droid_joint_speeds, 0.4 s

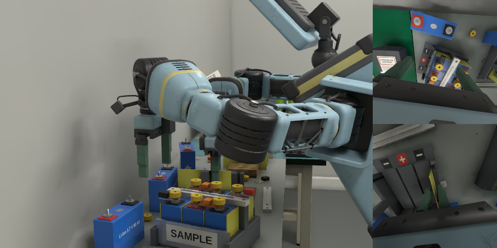R joints 126 0 -94 94 -87 86 -97, 420 85 93, 0 0 -100, -18 98 0, 16. L joints 132 72 -83 108 99 -105 38, 457 403 204, 0 0 -100, 0 -100 0, 110. Torso joints 329. Base. Camera -34 1432 511, 37 -91 -18, -93 -37 -2

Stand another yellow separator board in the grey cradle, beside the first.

[0.11, 0.02, 0.06, 0.01, 0.11, 0.05, -0.01, 0.86, -0.01, 0.00, -0.01, 0.00, -0.01, 0.01, 0.00, 0.00, 0.005, 0.000, 0.000, 0.000]
